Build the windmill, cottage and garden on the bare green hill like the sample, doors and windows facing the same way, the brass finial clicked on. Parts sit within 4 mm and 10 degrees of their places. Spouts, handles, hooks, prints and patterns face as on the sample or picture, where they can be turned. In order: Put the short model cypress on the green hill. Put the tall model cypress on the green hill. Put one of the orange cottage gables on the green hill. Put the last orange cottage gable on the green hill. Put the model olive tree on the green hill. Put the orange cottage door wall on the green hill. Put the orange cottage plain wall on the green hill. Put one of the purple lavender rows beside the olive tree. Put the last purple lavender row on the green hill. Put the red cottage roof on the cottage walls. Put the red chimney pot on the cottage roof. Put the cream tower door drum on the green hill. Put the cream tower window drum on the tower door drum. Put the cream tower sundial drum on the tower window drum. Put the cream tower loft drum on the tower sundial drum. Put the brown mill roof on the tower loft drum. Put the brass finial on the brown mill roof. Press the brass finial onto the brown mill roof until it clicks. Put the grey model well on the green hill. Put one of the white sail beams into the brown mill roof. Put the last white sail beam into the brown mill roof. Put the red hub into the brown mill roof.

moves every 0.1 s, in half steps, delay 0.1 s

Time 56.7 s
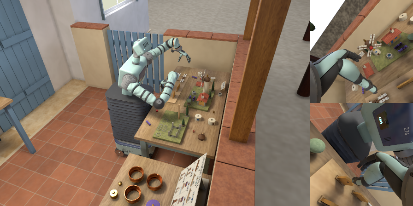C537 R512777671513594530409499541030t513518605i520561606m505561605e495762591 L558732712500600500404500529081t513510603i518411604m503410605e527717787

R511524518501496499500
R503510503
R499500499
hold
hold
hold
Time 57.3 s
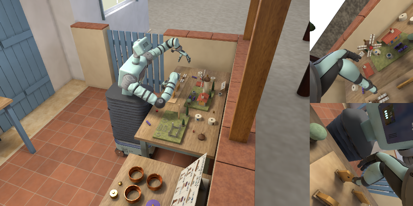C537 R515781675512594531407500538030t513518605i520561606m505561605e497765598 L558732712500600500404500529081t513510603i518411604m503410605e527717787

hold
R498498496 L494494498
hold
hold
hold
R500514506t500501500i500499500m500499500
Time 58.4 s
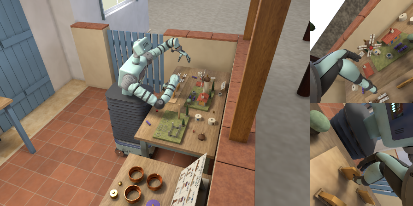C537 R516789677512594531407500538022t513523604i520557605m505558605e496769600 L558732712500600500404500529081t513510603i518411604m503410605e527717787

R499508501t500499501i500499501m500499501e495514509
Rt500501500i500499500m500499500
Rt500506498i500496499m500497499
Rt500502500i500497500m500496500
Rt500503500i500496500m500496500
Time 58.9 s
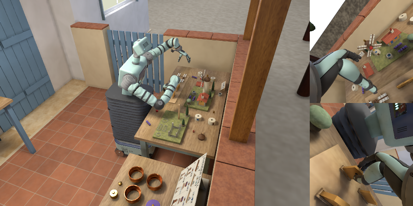C537 R516791678512594531407500538014t513527603i520553605m505554604e495772602 L558732712500600500404500529081t513510603i518411604m503410605e527717787

Rt500500501i500497500m500497501
Rt500502501i500495500m500496501
Rt500503500i500495500m500496500
Rt500504500m500495500
Rt500504500i500495500m500494500
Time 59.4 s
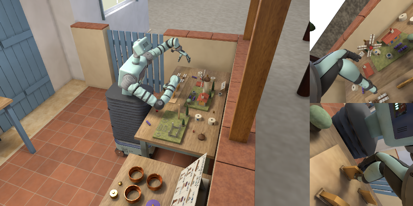C537 R516791678513594531407500538007t513529604i520547605m505549605e495772602 L558732712500600500404500529081t513510603i518411604m503410605e527717787

Rt500499500i500499500m500495500
Rt500503499i499498499m500499499
Rt501510496i499496498m500498497
Rt501516494i499494497m499496496
Rt501516494m499494497
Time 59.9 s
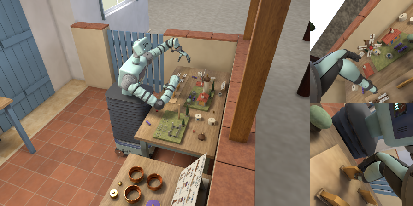C537 R516791678513594531407500538003t513530604i520546605m506546605e495772602 L558732712500600500404500529081t513510603i518411604m503410605e527717787

R497496500t501514495i498493497
R497486500
R499474499
R499464499
R497462497
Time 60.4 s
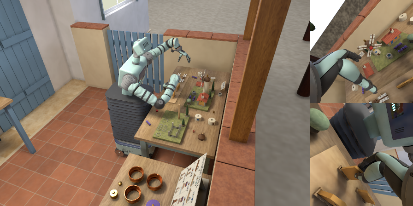C537 R516788678513594531407500538002t513531604i520546605m505546605e496770601 L558732712500600500404500529081t513510603i518411604m503410605e527717787

R499474499
R497490500
hold
hold
R489478488500502500500
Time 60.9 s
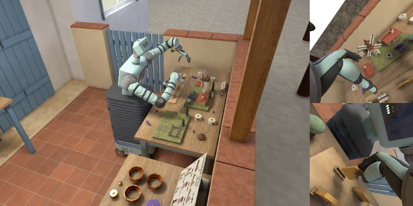C537 R516784678513594531407500538002t513531604i520546605m505546605e498766601 L558732712500600500404500529081t513510603i518411604m503410605e527717787

R480458477500508500500
R470452455501518499500
R463456433501528501500
R464466417501534501500e447496415
R469474411501536501500e434498415
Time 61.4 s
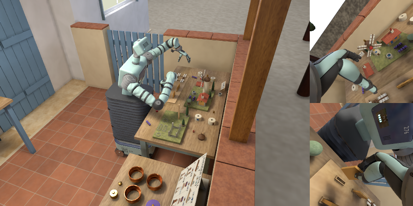C537 R510774666518594529415500553002t513531604i520546605m505546605e493762589 L558732712500600499404500529081t513510603i518411604m503410605e527717787

R478480408500536503500e424494417
R486484404499536501500e417488421
R492486404499536501500e414486429
R494488404500536503500
R500490404500536503500
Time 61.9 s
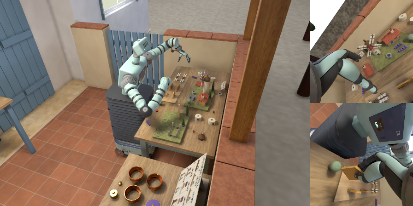C537 R505769640527594522439499579002t513531604i520546605m505546605e471760567 L558732711500600499404500529081t513510603i518411604m503410605e527717787

R506490403499536501500
R510490405499536501500
R513492404500536500500e429486477
R517494405500536500500e440490484
R520494405499536501500e450488487
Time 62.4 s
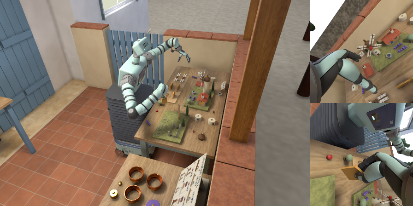C537 R508767613532594513469498595002t513531604i520546605m505546605e448755555 L558732711500600500404500529081t513510603i518411604m503410605e527717787

R524494406499538501500
R527496409499538501500
R530498409497536500500
R533500409499536499500
R537502410500538500500
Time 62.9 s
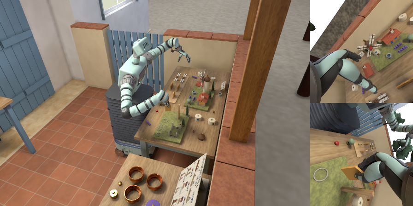C537 R515767587533594501503497600002t513531604i520546605m505546605e437751553 L558732711500600500404500529081t513510603i518411604m503410605e527717787

R540508415499538501500
R543516418497534500500
R544522427499528499500
R534526447499518499500
R521528468
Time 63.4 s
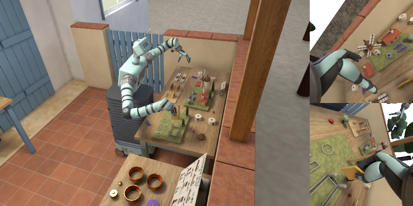C537 R527771565531595492533497595002t513531604i520546605m505546605e439752554 L558732711500600500404500529081t513510603i518411604m503410605e527717787

R509516484
hold
hold
hold
hold
hold
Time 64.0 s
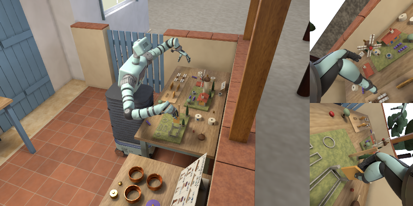C537 R529774562532594491534498594002t513531604i520546605m505546605e441755554 L558732711500600500404500529081t513510603i518411604m503410605e527717787

R499498504
hold
hold
hold
R495498503500500494500
R493502505497500489500
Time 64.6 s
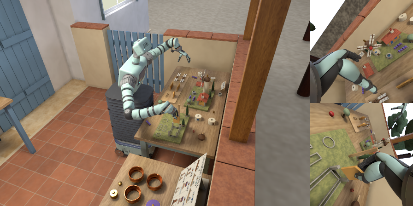C537 R529775562532594491534498594002t513531604i520546605m505546605e442755554 L558732711500600500404500529081t513510603i518411604m503410605e527717787

R492504503495500488500
R493502502497500489500
R496502502t500513496
R497502503500500497500
R497500503
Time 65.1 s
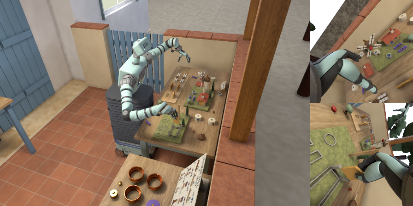C537 R528776562540591488534497594002t512531604i520546605m505546605e437759555 L558732711500600500404500529081t513510603i518411604m503410605e527717787

R496500502
R496500502
R497500503
R499500501500500503500
R501500501502500507500
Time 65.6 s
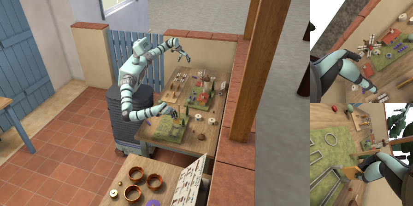C537 R527777563540591488534497594002t512531604i520546605m505546605e436760555 L558732711500600500404500529081t513510603i518411604m503410605e527717787

R503500500503500508500
R504502498503500508500
R504500498503500508500
R503498500502500507500
R500498500500500506500
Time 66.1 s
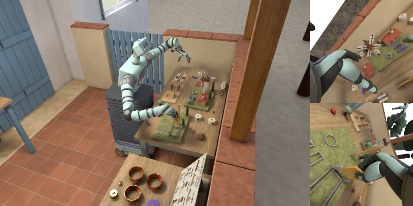C537 R529778562533594491534497594002t512531604i520546605m505546605e440758555 L558732711500600500404500529081t513510603i518411604m503410605e527717787

hold
hold
hold
R497502503499502499500
R497508503499506499500
R499514501
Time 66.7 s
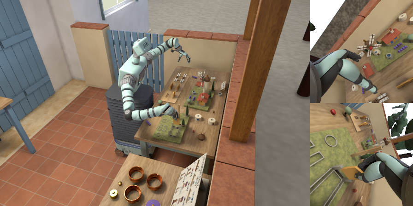C537 R529779562531595491535497594002t512531604i520546605m505546605e441757555 L558732711500600500404500529081t513510603i518411604m503410605e527717787

R499518501
R499520501
R499518501t502513495e506520508
R499512501
R497510503
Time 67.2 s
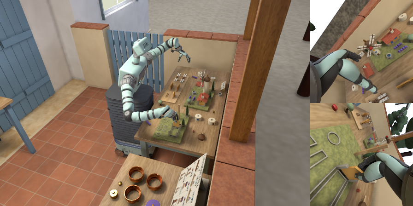C537 R529785562531594490536497593002t512531604i520546605m505546605e440761556 L558732711500600500404500529081t513510603i518411604m503410605e527717787

R497508503
R497506500
R497506500
R499506501
hold
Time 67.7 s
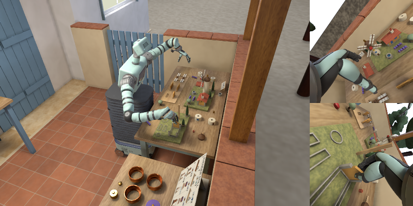C537 R529788562531594490536497593002t513531604i520546605m505546605e440763557 L558732711500600500404500529081t513510603i518411604m503410605e527717787

hold
Rt501510496i499495498m500495497
Rt500503499i500498499m500498499
Rt500499500i500501500m500501500
Rt500499500i500501500m500502500
Rt500499500i500502500m500502500
Rt500498500i500503500m500503500
Rt500494500i500507500m500506500
Ri500507500m500507500
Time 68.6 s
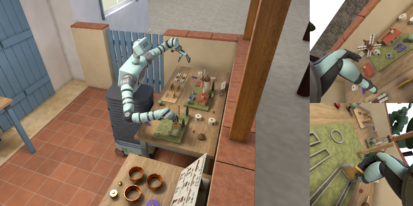C537 R529788562531594490536498593007t512529604i520548605m505549605e440763557 L558732711500600500404500529081t513510603i518411604m503410605e527717787

hold
hold
hold
hold
hold
R492482503 L513490498
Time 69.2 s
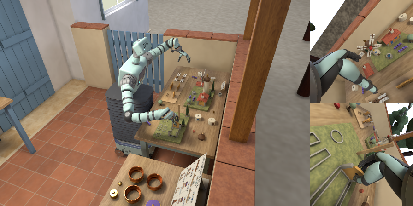C537 R529788562531594490536498593020t512524604i520555605m505556605e440763557 L558732711500600500404500529081t513510603i518411604m503410605e527717787

R486466506 L525486493
R477450514500496500500 L531496490
R465442528501492499500t500499500 L529508491
R452448551502478494500 L517506496
R443462573504464490500i500501500m500501500
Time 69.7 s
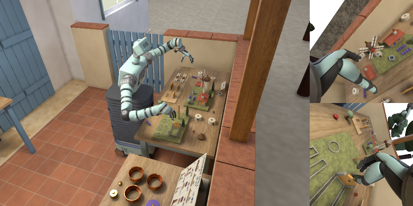C537 R523778567533594492532497595020t512523604i520555605m505556605e436758555 L565732709499600500404499529081t513510603i518411604m503410605e530719783

R447474587505458488500t500499500
R454484593505456491500t500498500i500502500m500501500
R463492598505454491500m500501500
R469496601506454490500i500502500m500502500e523530510
R476498602506454490500m500501500
